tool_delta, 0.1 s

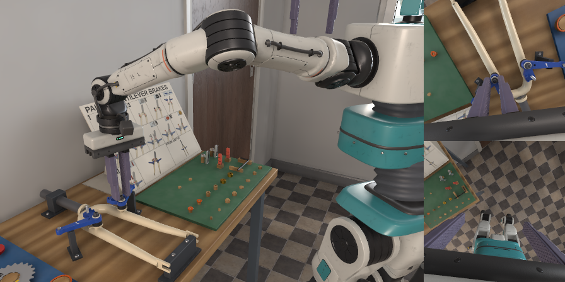R 325 43 1093, 0 100 0, 94 0 34, 128. L -221 413 685, 0 100 0, -72 0 -69, 17. Base. Camera 513, 0 37 93, 100 -1 0

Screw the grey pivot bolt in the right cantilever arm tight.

L500500500500500500483
